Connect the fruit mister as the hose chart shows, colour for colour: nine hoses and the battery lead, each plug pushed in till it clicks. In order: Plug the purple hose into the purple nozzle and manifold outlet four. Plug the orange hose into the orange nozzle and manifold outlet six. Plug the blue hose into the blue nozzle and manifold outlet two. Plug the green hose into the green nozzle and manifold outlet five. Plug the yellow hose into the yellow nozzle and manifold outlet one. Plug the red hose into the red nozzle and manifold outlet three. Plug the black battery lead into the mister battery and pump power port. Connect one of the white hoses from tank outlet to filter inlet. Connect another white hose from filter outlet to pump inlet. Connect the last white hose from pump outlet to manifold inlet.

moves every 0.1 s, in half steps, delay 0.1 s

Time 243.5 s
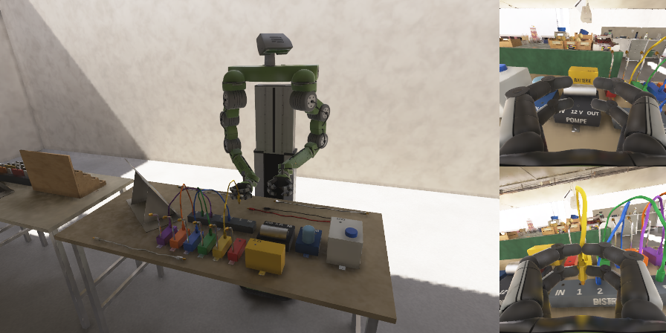C522 R480668567465491407407509535000t519492629i518506630m482511629r482487629e467641683 L532657561476508403403501524026t518521631i518479631m482479631r482521631e600625674

R509524442525524501500 L555468522
R485524432 L539478517
R473526437 L518488509
R474530451 L503496502
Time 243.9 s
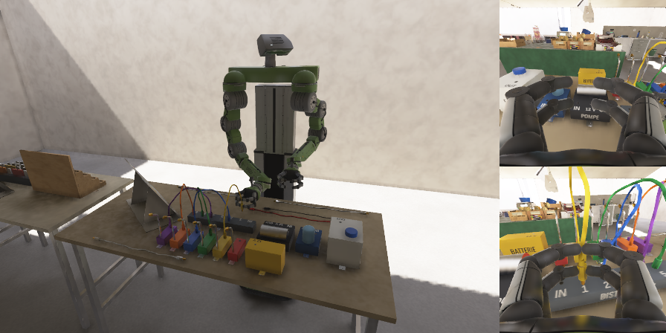C522 R481673557451503413413501549000t519492629i518507630m482511629r482487630e474642672 L542651565476508403403501524026t518521631i518479631m482479631r482521631e599621684

R480528467r500528480 Le503516502
R488522481
R494512494
R498502499
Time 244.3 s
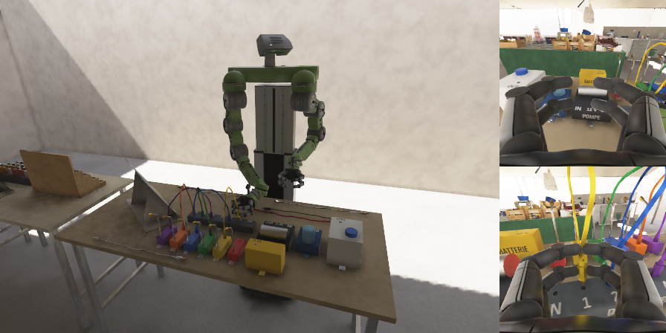C522 R477679549451503413413502549000t519492629i518507630m482511629r482487630e477643666 L543651565476507403403502524026t518521631i518479631m482479631r482521631e599622686

hold
hold
hold
hold
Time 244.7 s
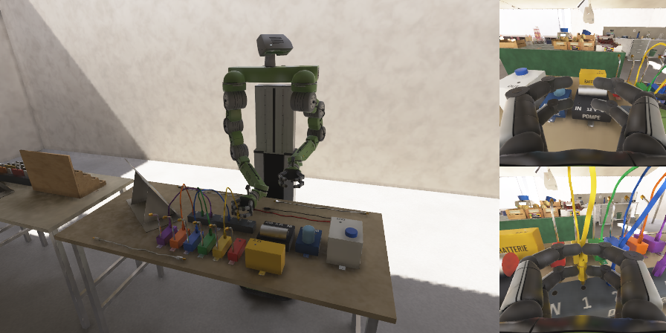C522 R477679549451503413413502549000t519492629i518507630m482511629r482487630e477643666 L543651565476507403403501524026t518521631i518479631m482479631r482521631e599622686

R498500499 L497500501
L496500500
hold
hold
hold
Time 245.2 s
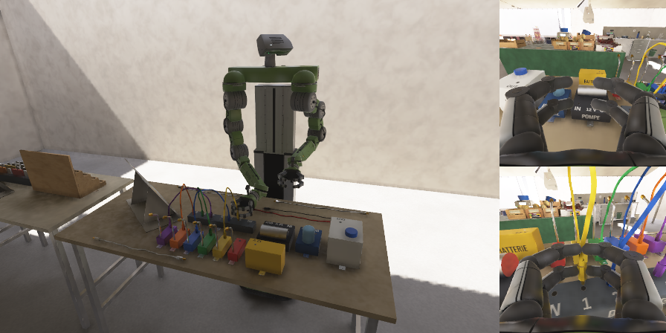C522 R477680549451503413413502549000t519492629i518507630m482511629r482487630e477643666 L542651565476507403403501524026t518521631i518479631m482479631r482521631e599622685

R499502502
R500508504499500502500
R500514504498500503500
R501514503
R500514500
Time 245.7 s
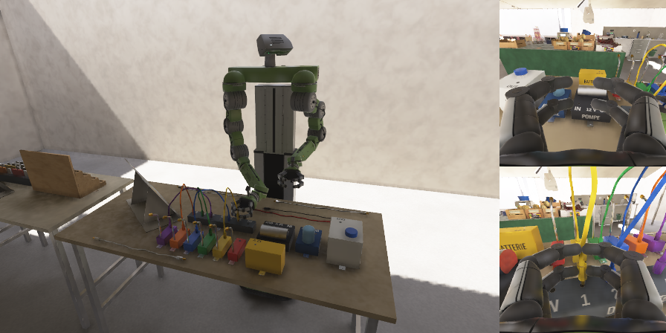C522 R477682550451502413413501549000t519492629i518507630m482511629r482487630e478643665 L542651565476507403403501524026t518521631i518479631m482479631r482521631e599622685

R500514500
R499514502
R499514502
R499518502
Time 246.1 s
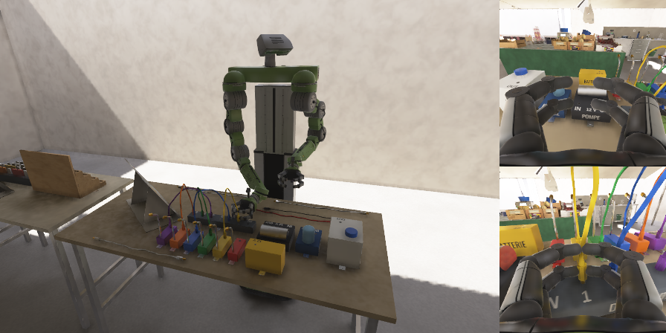C522 R477684549451502413413501549000t519492629i518507630m482511630r482487630e478644663 L542651565476507403403501524026t518521631i518479631m482479631r482521631e599622685

R497516501
R498518503
R498520503
R496522502
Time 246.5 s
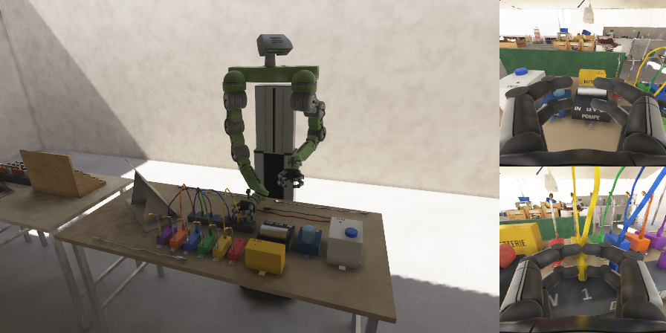C522 R478685549451501413413501549000t519492629i518507630m482511630r482487630e479644662 L542651566476507403403501524026t518521631i518479631m482479631r482521631e599622685

R496522502
R497516501
R497518501
R496520502
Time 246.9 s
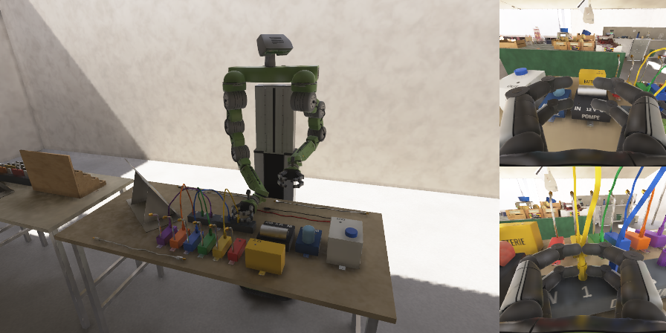C522 R477686549451501413413502549000t519492629i518507630m482511630r482487630e479644662 L542651566476507403403501524026t518521631i518479631m482479631r482521631e599622685

hold
hold
R498506499
R497508501t500514491i500478483m500478485r500523485
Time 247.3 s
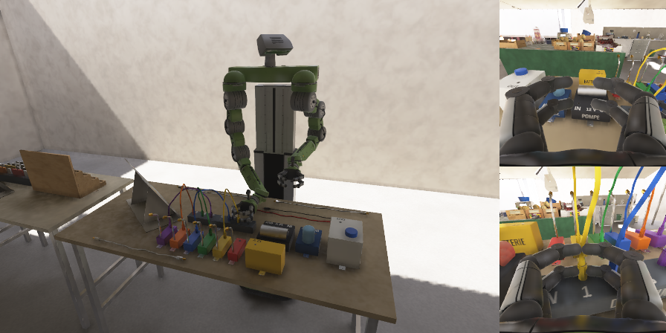C522 R477686549451502413413501549000t519492629i518507630m482511630r482487630e479644662 L542651566476507403403501524026t518521631i518479631m482479631r482521631e599622685

Rt500503497i500493494m500491494r500511494
R500508504t500494501i500507500m500503500r500499500
R507504519t500492501i500510500m500505501r500496501
R516496535t500492501i500510500m500505501r500496501
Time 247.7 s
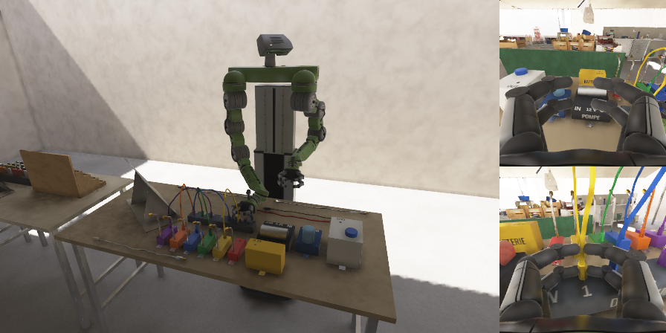C522 R478687551451502413413501549009t519487630i518512630m482513630r482486630e479644663 L542651565477507403403501524026t518521631i518479631m482479631r482521631e599622685

R525476548t500496501i500506501
R526464553498498503500r500498500
R508452540492486509500t500496500i500504500m500505500r500495500
R486440519489472519500
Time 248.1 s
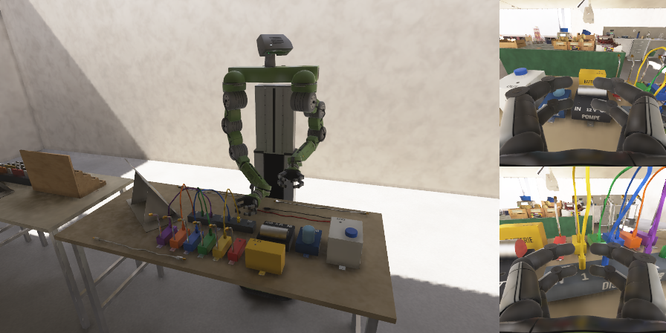C522 R482680560455500411411499545020t519482631i518518631m482518631r482482631e474643673 L542651565476507403403501524026t518521631i518479631m482479631r482521631e599622685

R468436502492462533500r500497500
R466438494498460546500
R467446492508466552500
R470450491517472553500
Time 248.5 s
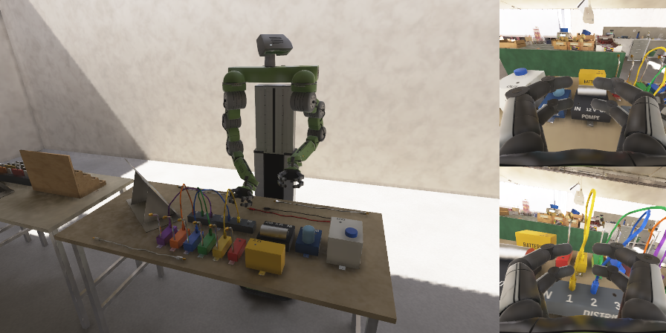C522 R477667559481490402406473521026t519479630i518521630m482521631r482479631e470641688 L542651565476507403403502524026t518521631i518479631m482479631r482521631e599622685

R473452491526476553500
R475456492531480554500
R475456492533484553500
R476456490534486551500
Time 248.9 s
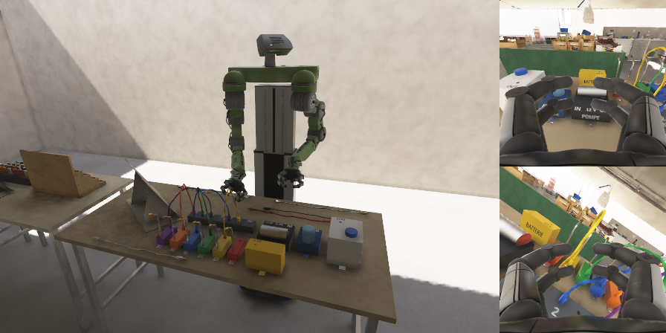C522 R472658557497506400422438499026t519479630i518521630m482521631r482479631e474636694 L542651565476507403403501524026t518521631i518479631m482479631r482521631e599622685

R478456489537488551500
R478458489537492551500e503464483
R478458489536498552500e497488477
R475456487535504554500e492500467
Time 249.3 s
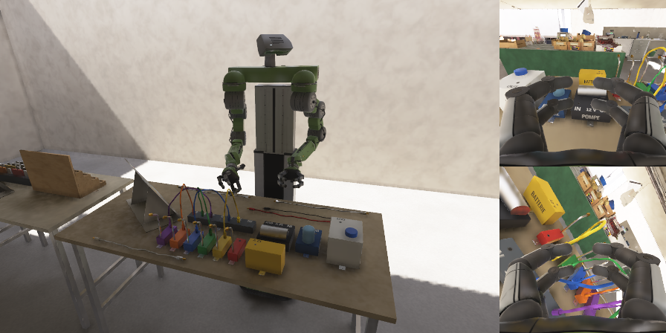C522 R468649555496530405450417476026t519479630i518521630m482521631r482479631e476629691 L542651565476507403403501524026t518521631i518479631m482479631r482521631e599622685

R473452486533510553500
R473454486532514552500
R475466487527518544500
R480480488520518536500
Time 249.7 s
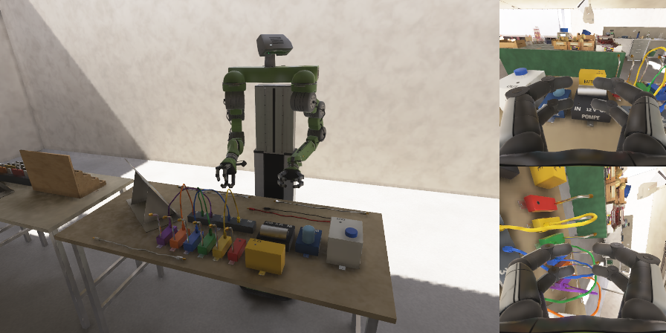C522 R462641553477544413477411461026t519479630i518521630m482521631r482479631e474628684 L542651565476507403403501524026t518521631i518479631m482479631r482521631e599622685

R490490494513512522500
hold
hold
R500502500
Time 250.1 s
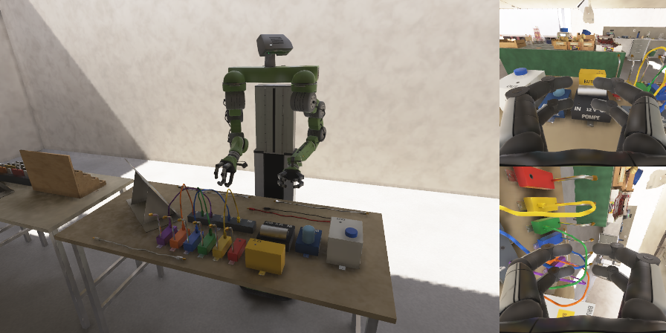C522 R460640552465546419486411456026t519479630i518521630m482521631r482479631e474627678 L542651565476507403403501524026t518521631i518479631m482479631r482521631e599622685

B499500500
L500500500 B492500500
B479501500
B465501500
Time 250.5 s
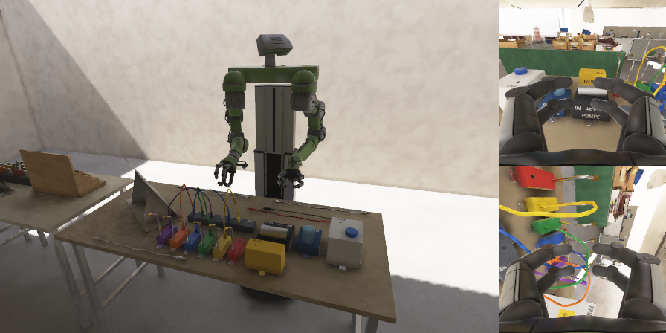C522 R460641553465547419485412456026t519479630i518521630m482521631r482479631e475628681 L543651567477508403403502524026t518521631i518479631m482479631r482521631e600622689

B454501500
B447501499
B446502499
B451502500
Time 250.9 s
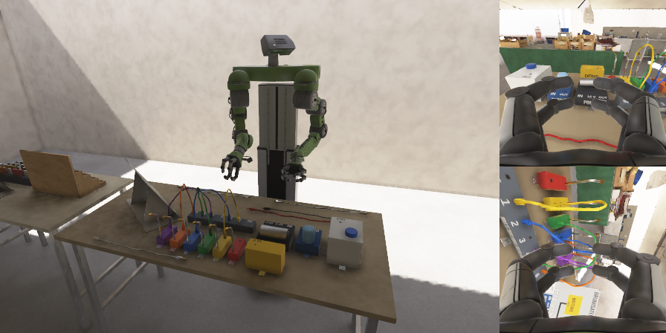C522 R467640573465546418486411456026t519479630i518521630m482521631r482479631e479627696 L549650586476507403403502524026t518521631i518479631m482479631r482521631e606622703

B460501500
B474500500
B489500500
hold
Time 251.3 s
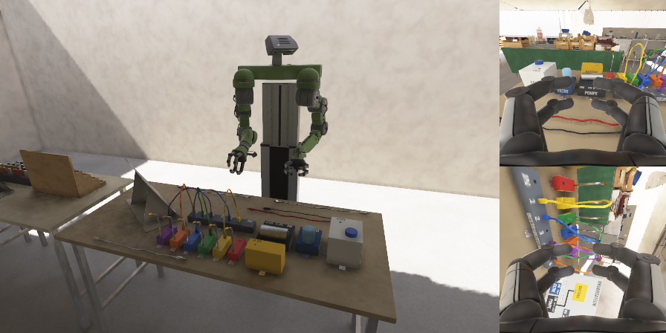C522 R472639587465546418486411457026t519479630i518521630m482521631r482479631e485628711 L554650600476507403403501524026t518521631i518479631m482479631r482521631e610622719

hold
hold
hold
hold
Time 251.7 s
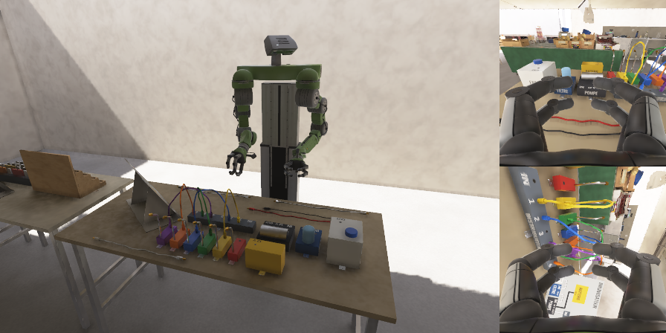C522 R471640585465546419485411456026t519479630i518521630m482521631r482479631e485628711 L553651598476508403403502524026t518521631i518479631m482479631r482521631e611622719

hold
hold
hold
hold
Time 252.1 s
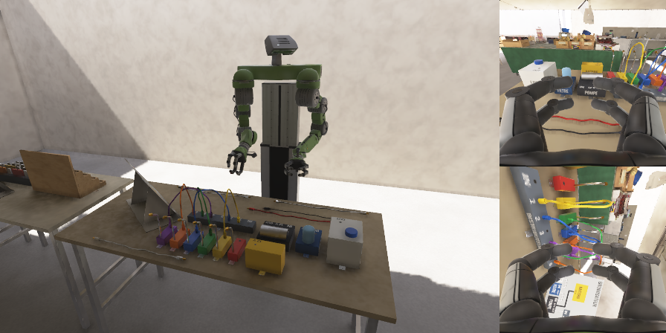C522 R471640586465546419486411456026t519479630i518521630m482521631r482479631e485628712 L554651599476507403403501524026t518521631i518479631m482479631r482521631e611622719

R503506499504500498500 L484516495
R507512504507500497500e499496497 L469534493501502498500e514532457
R510516506509500494500 L455552489500510493500
R510520506511502493500 L447564484499520486500
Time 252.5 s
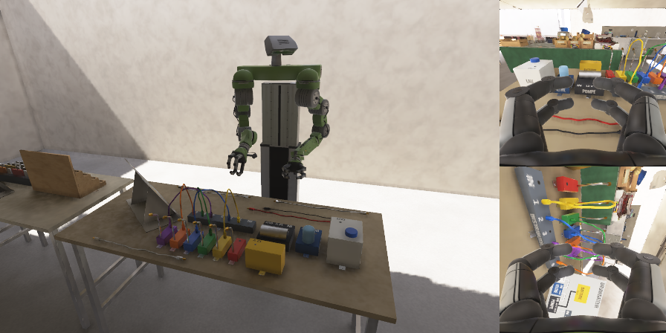C522 R473642586466550420483413453026t519479630i518521630m482521631r482479631e485627711 L548657597474507404404503526026t518521631i518479631m482479631r482521631e612627713

R511522505514502492500 L431576479504530474500
R511526505518502490500 L420586474510538464500
R513530506520502486500 L412588468513544459500
R515532507522502487500 L410586464515550460500
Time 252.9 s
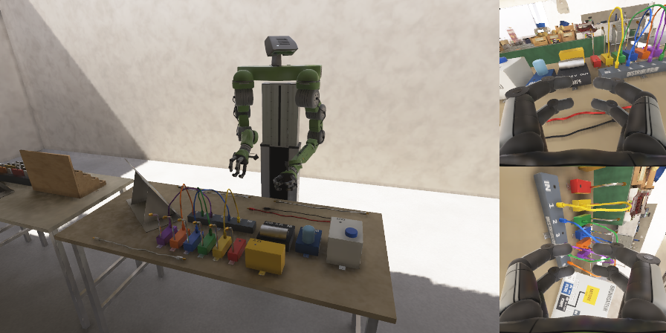C522 R475648588468561428477421443026t519479630i518521630m482521631r482479631e486626708 L532674592454520413416522549026t518521631i518479631m482479631r482521631e600635706

R516532508524502487500 L409576457515552460500
R517532506526504488500 L412566449513554459500
R517532506526504488500 L420548435513552456500
R517532506526502488500 L437534419512548453500
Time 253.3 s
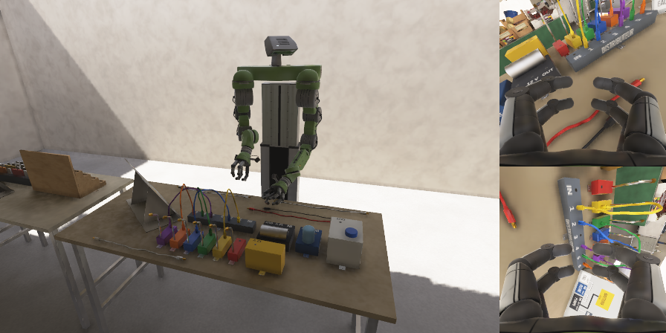C522 R479655589472575440469434431026t519479630i518521630m482521631r482479631e487624701 L512689582436542436448537577026t518521631i518479631m482479631r482521631e585637687

R516532505527502486500 L481520404513540452500
R515530507528502489500 L526510399515534448500
R516530508528502489500 L573500411517530445500
R518530509528500489500 L603492431519528441500
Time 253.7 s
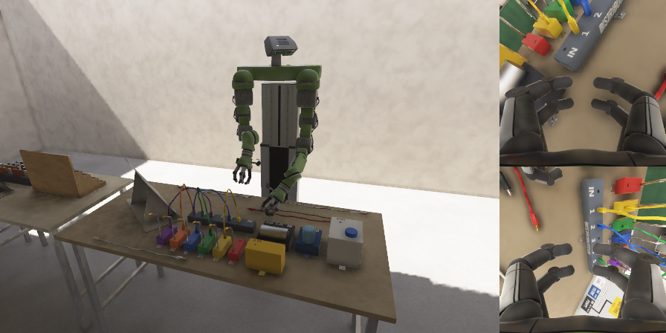C522 R482663591478588457463452420026t519479630i518521630m482521631r482479631e487621694 L516693562441569458484541590026t518521631i518479631m482479631r482521631e575634661

R518530509528500489500 L620488456522526441500
R518532509527500491500 L623484474523526439500
R516534508527498491500 L625484487523526439500
R516536508527496491500 L626484493525524440500
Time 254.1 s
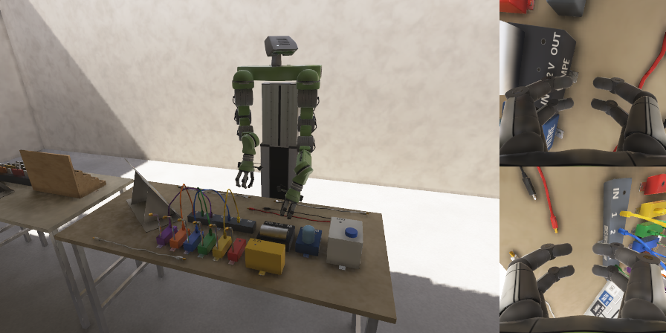C522 R486670592485596475461471413026t519479630i518521630m482521631r482479631e488618685 L542691556469593479517527595026t518521631i518479631m482479631r482521631e575625645

R516534508524496491500 L626484497526520441500
R515532509521496492500 L628482498526514446500
R514528508518496494500 L629482504518508462500
R514526508516494496500 L629484508508502479500
